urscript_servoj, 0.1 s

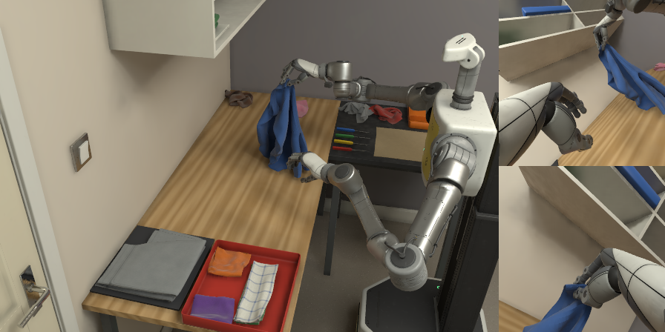R joints 59 50 -40 128 6 -91 68, 685 -194 423, 71 -6 -71, 70 -7 71, 0, tips 17 41 134, 26 55 136, 2 53 135, -11 45 128. L joints 22 66 -36 140 10 -37 57, 558 167 242, 52 -37 -77, -63 44 -64, 43, tips 14 -21 134, 25 -80 135, 6 -80 135, -11 -81 132. Torso joints 679. Base. Camera 378 1663 1195, 20 -83 -53, -97 -24 0
servoj([1.0214, 0.8737, -0.7057, 2.2315, 0.1018, -1.5958, 1.1828]) # right
rq_move(255) # right
set_thumb([0.017, 0.041, 0.134]) # right
set_index([0.026, 0.055, 0.136]) # right
set_middle([0.002, 0.053, 0.135]) # right
set_ring([-0.011, 0.045, 0.128]) # right
servoj([0.3806, 1.1494, -0.6240, 2.4512, 0.1784, -0.6530, 1.0009]) # left
rq_move(149) # left
set_thumb([0.014, -0.021, 0.134]) # left
set_index([0.025, -0.080, 0.135]) # left
set_middle([0.006, -0.080, 0.135]) # left
set_ring([-0.011, -0.081, 0.132]) # left
set_torso([0.679])
set_base([0.000, 0.000, 0.0000])

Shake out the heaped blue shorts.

servoj([1.0221, 0.8742, -0.7053, 2.2329, 0.1031, -1.5969, 1.1818]) # right
set_thumb([0.023, 0.085, 0.110]) # right
set_index([0.018, 0.028, 0.121]) # right
set_middle([0.006, 0.041, 0.128]) # right
set_ring([-0.011, 0.047, 0.129]) # right
set_index([0.025, -0.081, 0.135]) # left
set_base([0.000, 0.000, -0.0001])
